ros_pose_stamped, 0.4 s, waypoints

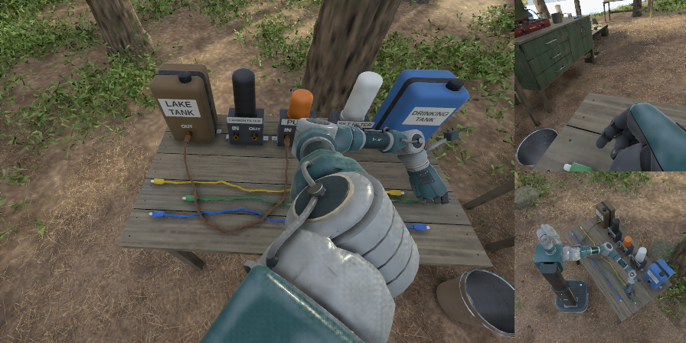R -188 -667 863, -54 -41 -74, -61 79 1, 20, tips 15 23 124, 15 71 125, 6 43 74, -10 40 66, -21 39 59. Base. Head -53 56. Camera 93 -63 1461, 34 -44 -83, -80 -60 0
pose: {position: {x: -0.1883, y: -0.6670, z: 0.8629}, orientation: {x: 0.304, y: -0.880, z: 0.113, w: 0.346}}
gripper: {position: 0.0196}
thumb: {thumb_x: 0.0148, thumb_y: 0.0226, thumb_z: 0.1244}
index: {index_x: 0.0152, index_y: 0.0712, index_z: 0.1254}
middle: {middle_x: 0.0061, middle_y: 0.0433, middle_z: 0.0739}
ring: {ring_x: -0.0102, ring_y: 0.0400, ring_z: 0.0659}
little: {little_x: -0.0212, little_y: 0.0390, little_z: 0.0591}
base: {forward: 0.0000, left: 0.0000, turn_left: 0.000}
head: {pan: -0.924, tilt: 0.976}

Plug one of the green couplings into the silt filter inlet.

pose: {position: {x: -0.2013, y: -0.6800, z: 0.8216}, orientation: {x: 0.287, y: -0.886, z: 0.110, w: 0.347}}
thumb: {thumb_x: 0.0143, thumb_y: 0.0233, thumb_z: 0.1246}
index: {index_x: 0.0151, index_y: 0.0706, index_z: 0.1253}
middle: {middle_x: 0.0060, middle_y: 0.0437, middle_z: 0.0736}
ring: {ring_x: -0.0104, ring_y: 0.0399, ring_z: 0.0652}
little: {little_x: -0.0208, little_y: 0.0391, little_z: 0.0593}
